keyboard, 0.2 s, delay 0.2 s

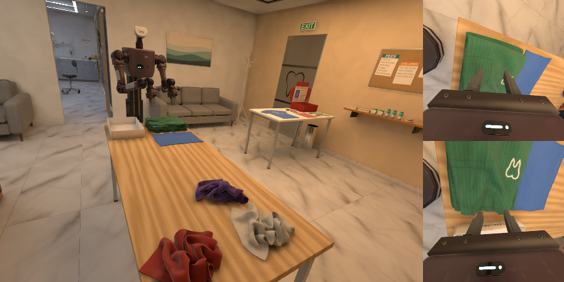R -484 421 1810, 23 94 -25, 63 -34 -70, 45. L -321 419 1957, 23 94 -26, 63 -34 -70, 45. Base. Camera 1423, 4 36 93, 99 -11 0

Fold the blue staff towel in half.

R> d1 L> d1 B 6 42 -3.8
